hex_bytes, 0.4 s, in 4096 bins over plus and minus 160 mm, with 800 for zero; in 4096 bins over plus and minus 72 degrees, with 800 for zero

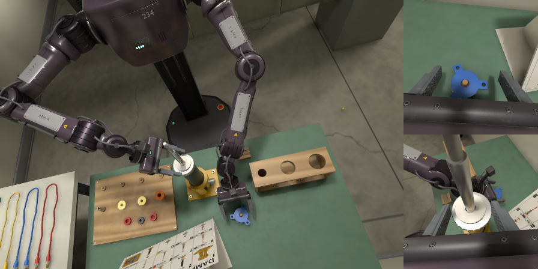R -227 707 226, 74 67 -7, -10 0 -99, 67. L -62 978 85, 13 64 -76, -99 1 -16, 96. Base. Camera 1745, -19 89 40, 98 21 0

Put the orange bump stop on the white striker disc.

4DC87C6437F480280B7A88028067F8800800800211800800800
